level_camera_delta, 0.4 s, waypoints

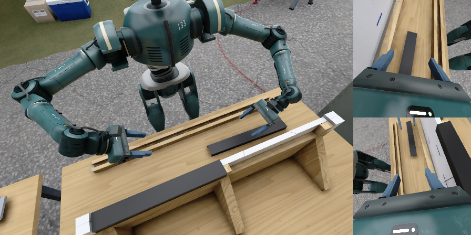R -151 497 244, 70 67 27, 36 0 -93, 65. L 276 662 402, -71 66 -25, -33 0 95, 92. Base. Camera 803, -7 82 57, 100 8 0

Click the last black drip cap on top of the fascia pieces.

R473497570500500501497 L501505498499500499500
